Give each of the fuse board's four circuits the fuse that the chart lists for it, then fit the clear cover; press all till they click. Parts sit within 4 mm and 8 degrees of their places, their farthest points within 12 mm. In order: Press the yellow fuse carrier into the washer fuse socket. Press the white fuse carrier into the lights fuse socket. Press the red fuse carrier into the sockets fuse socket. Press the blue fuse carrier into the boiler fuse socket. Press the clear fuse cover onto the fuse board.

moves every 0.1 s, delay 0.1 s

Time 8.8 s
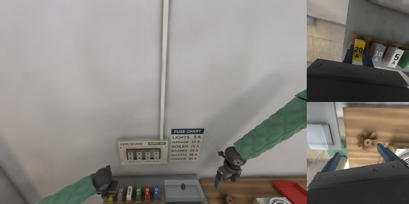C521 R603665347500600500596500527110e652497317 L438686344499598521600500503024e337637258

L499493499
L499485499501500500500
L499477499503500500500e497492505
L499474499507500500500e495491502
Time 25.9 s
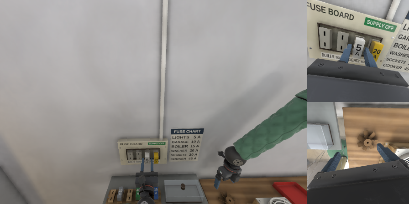C521 R602665347500600500596500527110e651497317 L491634360496491600600501504038e371659279

L500507477483500499500e505505497
L500512481482500499500e506506497
L499515486481500499500e507506499
L498518491481499500500e507505500
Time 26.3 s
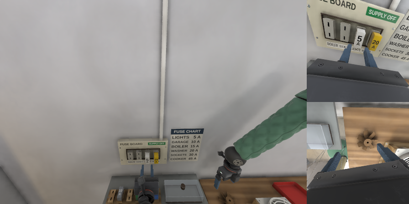C521 R602665347500600500596500527110e651497317 L491639353497516599600500503038e373661278

L499519494481500500500e508504501
L499519496481500499500e508503502
L499519495480500499500e508504502
L498519494480500499500e509504502
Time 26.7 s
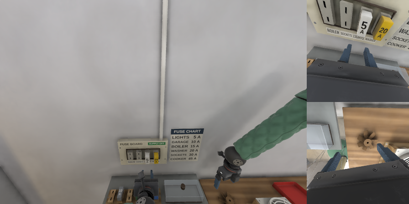C521 R602665347500600500596500527110e651497317 L491648351497543590600500503038e376663277

L498519494481500499500e509504502
L499520494481500500500e509505502
L499519493481500500500e511504502
L499518493481500499500e511505502
